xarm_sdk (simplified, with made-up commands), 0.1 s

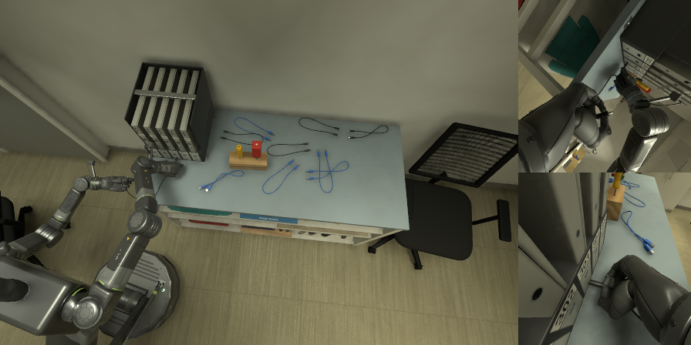R 723 -140 17, 43 18 -88, 16 -98 -13, 0, tips 17 37 105, 19 52 108, 6 46 63, -10 42 56, -22 42 51. L 550 -1 101, 13 -86 49, -42 40 82, 0, tips 15 -35 106, 19 -55 107, 7 -45 63, -10 -43 56, -22 -42 51. Base. Camera 336 -721 1354, 34 11 -93, 32 -95 1
right.set_servo_cartesian([722.8, -140.0, 17.3, -171.8, -26.7, 5.3])
right.set_gripper_position(0)
right.move_thumb(16.9, 37.0, 105.2)
right.move_index(19.1, 51.5, 107.6)
right.move_middle(6.5, 45.6, 62.8)
right.move_ring(-10.4, 42.1, 56.0)
right.move_little(-22.0, 42.0, 50.8)
left.set_servo_cartesian([549.8, -1.3, 101.4, 58.9, -17.8, 19.0])
left.set_gripper_position(0)
left.move_thumb(15.5, -35.0, 105.8)
left.move_index(18.7, -55.4, 107.5)
left.move_middle(6.5, -44.6, 62.9)
left.move_ring(-10.3, -43.0, 55.5)
left.move_little(-22.0, -41.6, 50.6)
base.move(0.0, 0.0, 0.0)

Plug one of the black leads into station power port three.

right.set_servo_cartesian([729.9, -137.7, 17.0, -171.6, -26.8, 5.5])
right.set_gripper_position(3)
right.move_thumb(18.8, 48.3, 99.7)
right.move_index(21.8, 40.1, 100.4)
right.move_middle(6.5, 44.8, 63.5)
right.move_ring(-10.6, 42.3, 55.9)
right.move_little(-21.5, 42.0, 50.7)
left.set_servo_cartesian([550.2, -1.1, 101.1, 58.9, -17.8, 19.0])
left.set_gripper_position(2)
left.move_thumb(15.9, -38.2, 104.5)
left.move_index(19.7, -49.5, 103.7)
left.move_middle(6.5, -44.6, 62.8)
left.move_ring(-10.4, -43.2, 55.1)
left.move_little(-21.6, -41.6, 50.7)
base.move(0.1, -0.1, 0.0)
